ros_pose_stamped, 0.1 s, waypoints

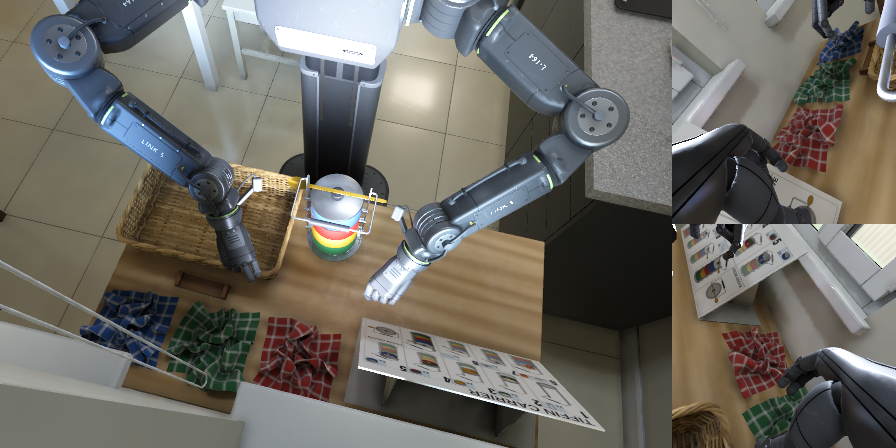R 500 -70 187, 0 0 -100, 82 57 0, 52, tips 12 7 104, 20 71 105, 6 72 105, -8 34 56, -18 33 50. L 496 205 186, 0 0 -100, -82 57 0, 26, tips 13 -13 105, 13 -66 105, 6 -37 62, -8 -34 56, -18 -33 50. Base. Camera 784 140 1069, -42 -5 -91, -22 98 4
right_pose: {position: {x: 0.5004, y: -0.0696, z: 0.1868}, orientation: {x: -0.462, y: -0.887, z: 0.002, w: 0.000}}
right_gripper: {position: 0.0518}
right_thumb: {thumb_x: 0.0124, thumb_y: 0.0073, thumb_z: 0.1042}
right_index: {index_x: 0.0197, index_y: 0.0714, index_z: 0.1048}
right_middle: {middle_x: 0.0057, middle_y: 0.0720, middle_z: 0.1047}
right_ring: {ring_x: -0.0084, ring_y: 0.0337, ring_z: 0.0559}
right_little: {little_x: -0.0182, little_y: 0.0327, little_z: 0.0505}
left_pose: {position: {x: 0.4955, y: 0.2054, z: 0.1860}, orientation: {x: 0.463, y: -0.887, z: -0.001, w: 0.002}}
left_gripper: {position: 0.0256}
left_thumb: {thumb_x: 0.0130, thumb_y: -0.0132, thumb_z: 0.1045}
left_index: {index_x: 0.0128, index_y: -0.0661, index_z: 0.1053}
left_middle: {middle_x: 0.0055, middle_y: -0.0366, middle_z: 0.0621}
left_ring: {ring_x: -0.0083, ring_y: -0.0335, ring_z: 0.0556}
left_little: {little_x: -0.0177, little_y: -0.0332, little_z: 0.0496}
base: {forward: 0.0000, left: 0.0000, turn_left: 0.000}

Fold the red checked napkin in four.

right_pose: {position: {x: 0.5007, y: -0.0698, z: 0.1624}, orientation: {x: -0.464, y: -0.886, z: 0.007, w: 0.004}}
right_gripper: {position: 0.0521}
right_thumb: {thumb_x: 0.0125, thumb_y: 0.0077, thumb_z: 0.1042}
right_index: {index_x: 0.0197, index_y: 0.0707, index_z: 0.1048}
right_middle: {middle_x: 0.0056, middle_y: 0.0705, middle_z: 0.1047}
right_ring: {ring_x: -0.0084, ring_y: 0.0336, ring_z: 0.0555}
right_little: {little_x: -0.0176, little_y: 0.0322, little_z: 0.0497}
left_pose: {position: {x: 0.4962, y: 0.2055, z: 0.1632}, orientation: {x: 0.458, y: -0.889, z: 0.001, w: -0.002}}
left_gripper: {position: 0.0255}
left_thumb: {thumb_x: 0.0130, thumb_y: -0.0133, thumb_z: 0.1045}
left_middle: {middle_x: 0.0055, middle_y: -0.0366, middle_z: 0.0622}
left_ring: {ring_x: -0.0084, ring_y: -0.0334, ring_z: 0.0556}
left_little: {little_x: -0.0175, little_y: -0.0332, little_z: 0.0497}
base: {forward: -0.0003, left: -0.0004, turn_left: 0.000}
